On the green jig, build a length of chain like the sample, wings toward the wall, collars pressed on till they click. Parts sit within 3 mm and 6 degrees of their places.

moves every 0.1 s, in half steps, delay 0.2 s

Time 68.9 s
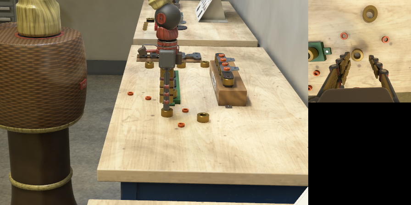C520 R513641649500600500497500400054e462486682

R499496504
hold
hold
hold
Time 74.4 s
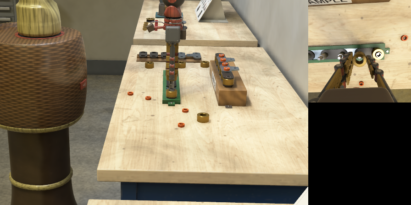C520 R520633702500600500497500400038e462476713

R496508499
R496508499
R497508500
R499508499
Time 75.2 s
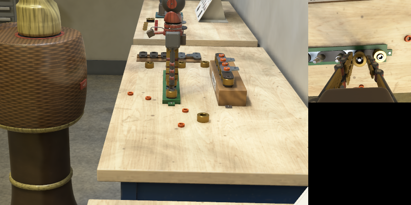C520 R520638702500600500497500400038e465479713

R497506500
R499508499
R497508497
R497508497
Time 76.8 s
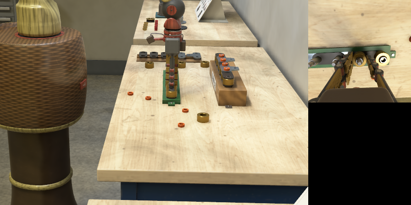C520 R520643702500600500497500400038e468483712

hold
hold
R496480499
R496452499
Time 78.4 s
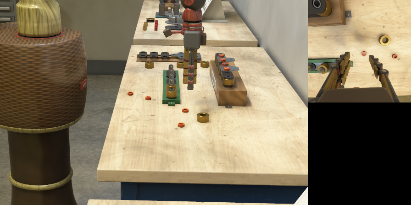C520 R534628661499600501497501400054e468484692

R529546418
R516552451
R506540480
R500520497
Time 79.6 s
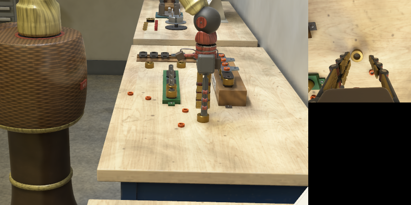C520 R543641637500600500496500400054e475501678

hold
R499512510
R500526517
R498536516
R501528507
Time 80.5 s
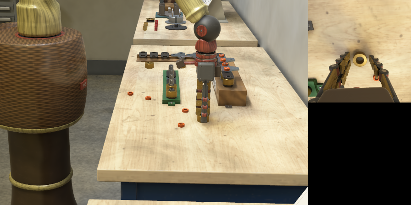C520 R543648639500600500496500400054e478505678

hold
hold
hold
hold
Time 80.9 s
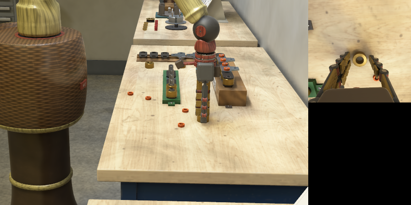C520 R543648639500600500496500400054e477505678

hold
hold
hold
R497492503
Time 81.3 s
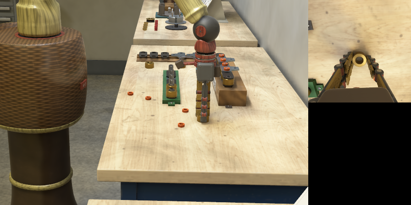C520 R543648639500600500497500400038e477505678

R499466504
R496436510
R491410531
R481408558
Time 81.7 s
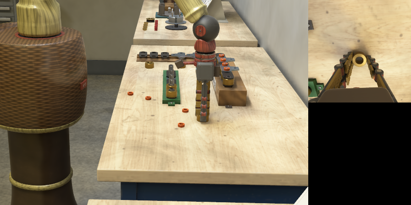C520 R543647640500600500496500400038e477503678

R474420585
R470440600
R467462612
R467474614
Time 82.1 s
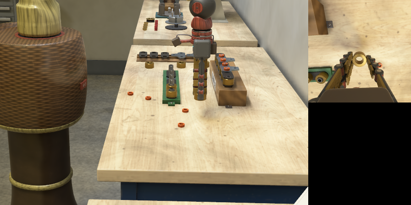C520 R540630649501600499497499400038e470489686

R465486616
R465490616
R463496616
R463496616
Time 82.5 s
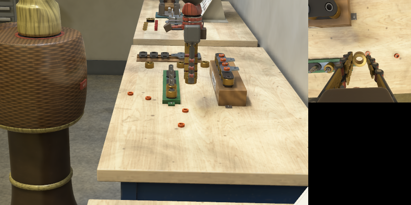C520 R534625672501600499497499400038e465479699

R463496616
R464498614
R465502613
R467512606
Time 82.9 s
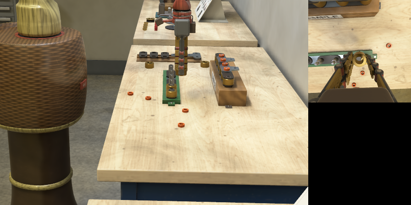C520 R527625695501600499497499400038e461474711

R475524578
R483534545
R493526516504500501500
hold
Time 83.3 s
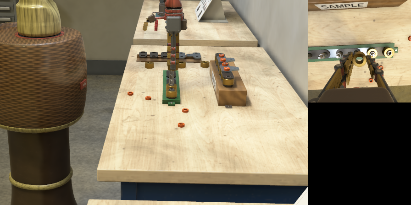C520 R521627716501600498497498400038e459472721

hold
R497494500
hold
hold
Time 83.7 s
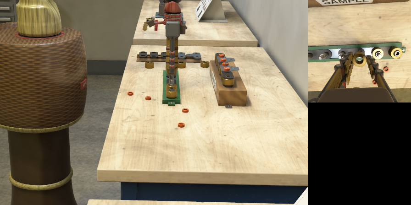C520 R520631717500600500497500400038e461474721

hold
R499496496
hold
hold
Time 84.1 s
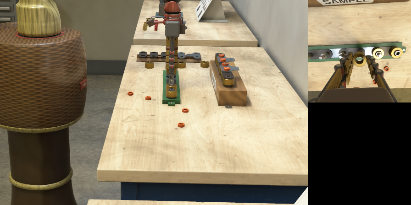C520 R520631718500600500497500400038e461474722

hold
hold
R497498497
R500502497
R500506497
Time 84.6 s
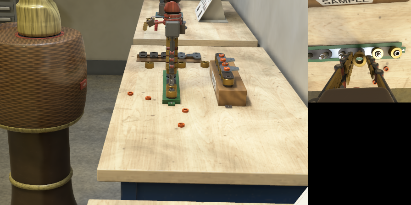C520 R520631718500600500497500400038e461474721

R499508499
R496510499
R496508499
R496508499
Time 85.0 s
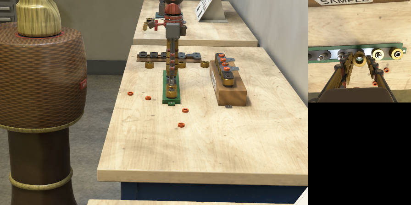C520 R521633717500600500497500400038e463476721

R496508499
R496510499
R499508499
R499508499
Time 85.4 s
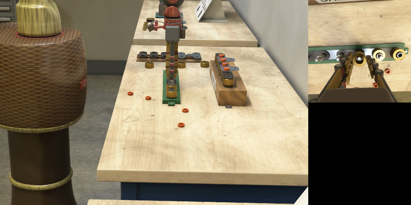C520 R520636717500600500497500400038e464477721

R499508499
R496508499
R496508499
R497508497
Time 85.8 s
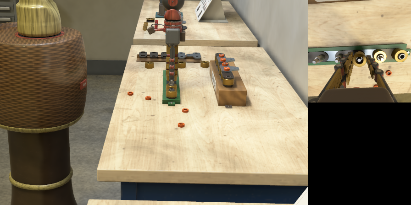C520 R521638717500600500497500400038e466479721

R499508499
R499508499
R499508499
R499508499
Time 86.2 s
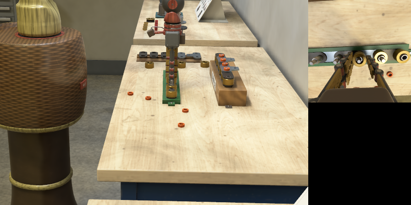C520 R520641717500600500497500400038e467480721

R499506499
hold
R496498499
hold
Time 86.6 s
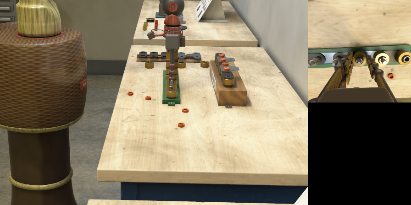C520 R521643717500600500497500400038e468482721

hold
hold
hold
R499498499500500500510
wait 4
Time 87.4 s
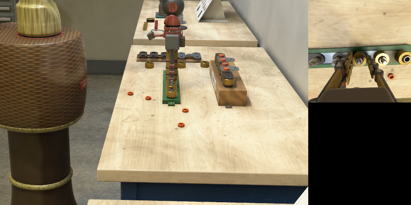C520 R521643717500600500497500400038e469482721

hold
hold
hold
R497492500
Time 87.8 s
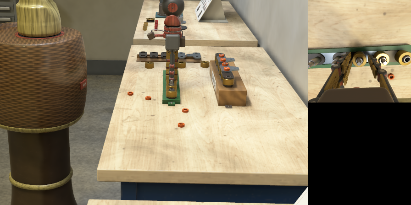C520 R521643717500600500497500400048e469482721

R497466500
R496438504500500500506
R491422525
R481428555
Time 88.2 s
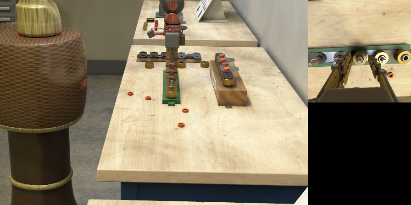C520 R520640717500600500497500400048e467481721

R473452586
R470476606
R467494614
R467498614
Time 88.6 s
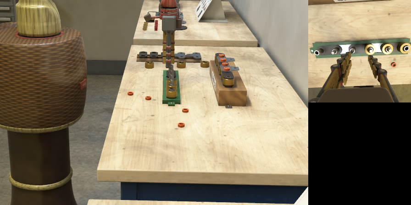C520 R517628730500600500497500400052e458472727

R464498614
R465496616
R464500617
R465502616
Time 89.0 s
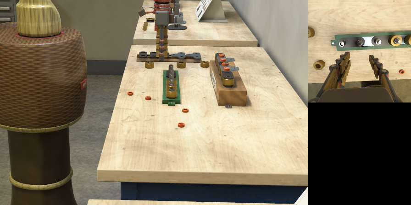C520 R511627753500600499497499400054e455470739

R465508616
R467514614
R467530609
R470542597
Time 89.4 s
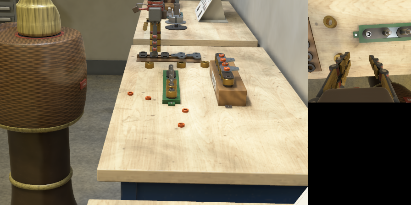C520 R505629777500600499497499400054e452471751

R477552568
R487550535
R493534510
hold
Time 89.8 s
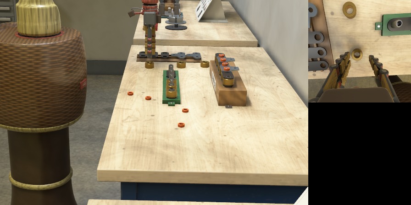C520 R500638794500600499497499400054e453478763

hold
hold
hold
R500514503
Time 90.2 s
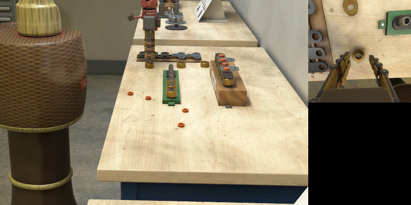C520 R500641795500600500497500400054e455480765

R501530504
R500538503
R499530501
R497514500
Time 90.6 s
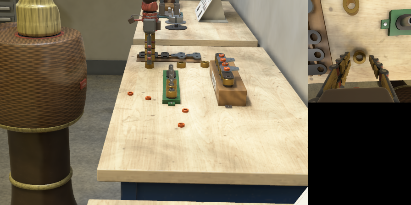C520 R500645795500600500497500400054e457483767

hold
hold
R497496497500500500476
hold
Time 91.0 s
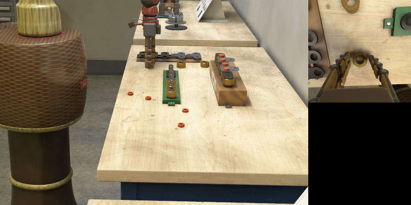C520 R500648796500600500497500400054e459486768

hold
hold
hold
hold
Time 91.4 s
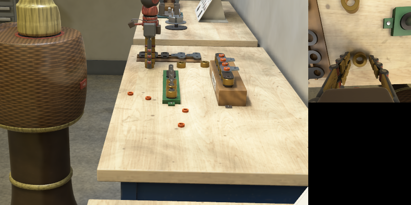C520 R500648796500600500497500400054e459486768

hold
hold
hold
hold
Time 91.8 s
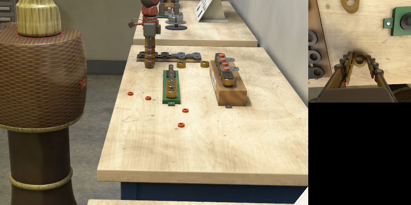C520 R500648796500600500497500400038e459486768

R499492499
R499472499
R501446496
R510424482
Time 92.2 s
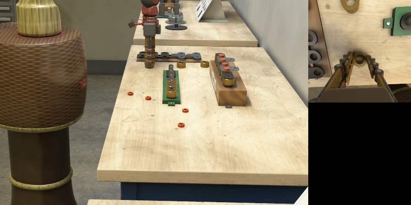C520 R500648796500600500497500400038e459486768

R520416463
R537430444
R550452428
R557478418
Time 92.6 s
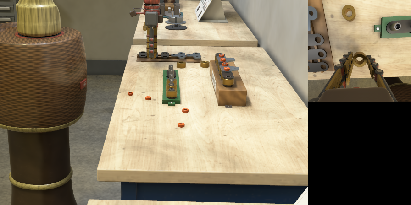C520 R503634791500600500497500400038e454477762

R560490416
R559498417
R553506423
R537516444
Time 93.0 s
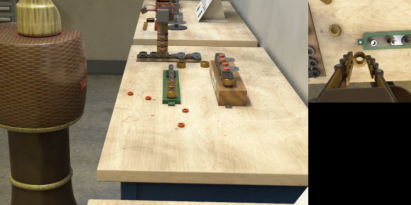C520 R515630775499600500497500400038e457475752

R520524466
R506518486
hold
R499496499
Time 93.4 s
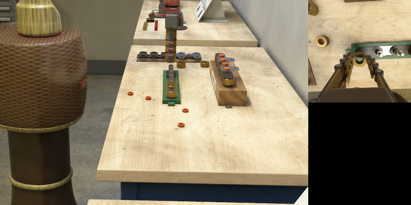C520 R521634765499600500497500400038e463478747

hold
hold
hold
hold
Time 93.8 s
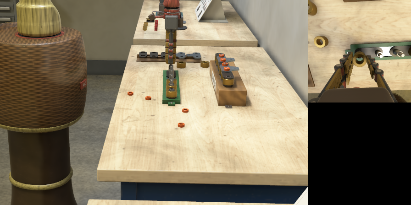C520 R522634765500600500497500400038e464479747

R500498500
R501500499
R501504499
R499506499
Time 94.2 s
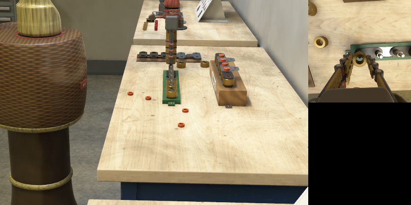C520 R522635765500600500497500400038e464479747

R499508499
R499508499
R499508499
R496508499
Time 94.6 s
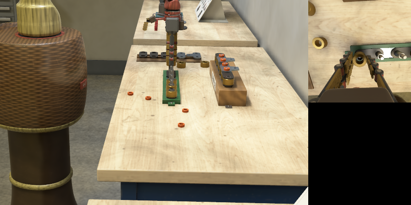C520 R522637765500600500497500400038e465481747

R496508499
R496508499
R499508499
R499508499
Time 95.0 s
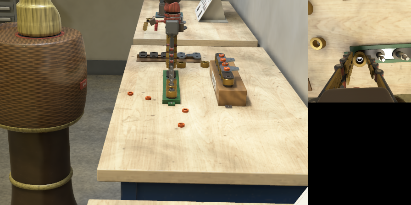C520 R522639765500600500497500400038e466482748

R497508497
R496508499
R496506499
hold
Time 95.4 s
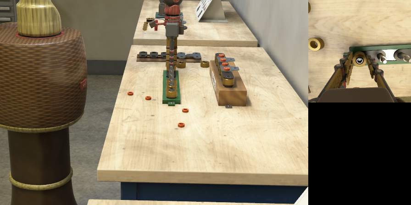C520 R522642765500600500497500400038e468484748

R499496499
hold
hold
R499496499501500499510
hold
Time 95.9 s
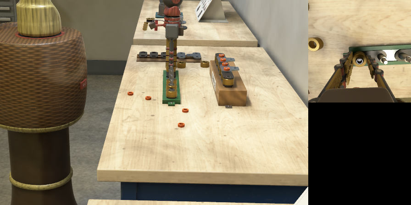C520 R522643765500600500497500400038e468485748

hold
hold
hold
hold
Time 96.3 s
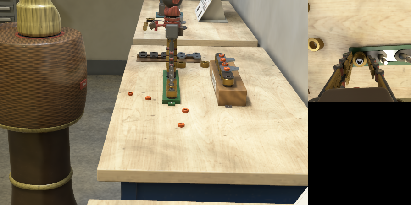C520 R522643765500600500497500400043e468485748

R497494500
R499472499
R499448501500500500506
R504428516
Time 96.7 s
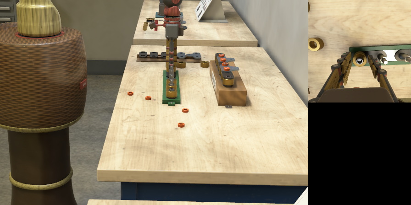C520 R522643765500600500497500400048e468484748

R508430534
R524450564
R531478588
R536498599
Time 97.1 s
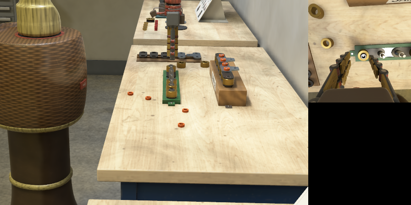C520 R524630769501600500497500400054e463478748

R535508598
R531526585
R522542571
R512550544
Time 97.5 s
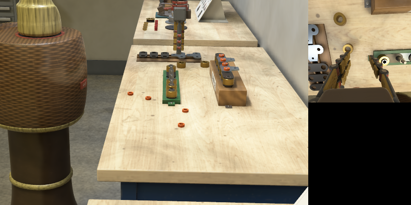C520 R532630789500600499497499400054e466482758

R506546520
R499528501
hold
Re514504509
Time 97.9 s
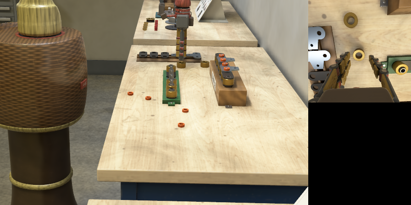C520 R535640797500600499496499400054e471492765

hold
hold
hold
R501514501
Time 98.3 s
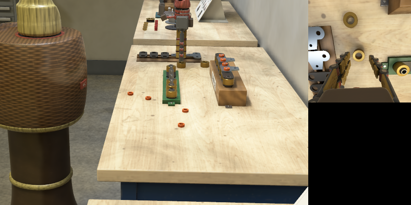C520 R534641797500600500496500400054e472492765

R501530504
R499536501
R499528501
R497512497
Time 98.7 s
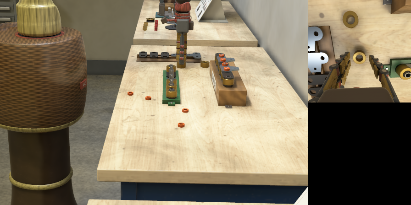C520 R535645798500600500497500400054e473495766

hold
R497496497
R497496500500500500476
hold
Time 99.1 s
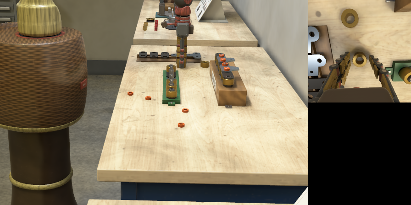C520 R535648798500600500497500400054e475497767

R499496499
hold
hold
hold
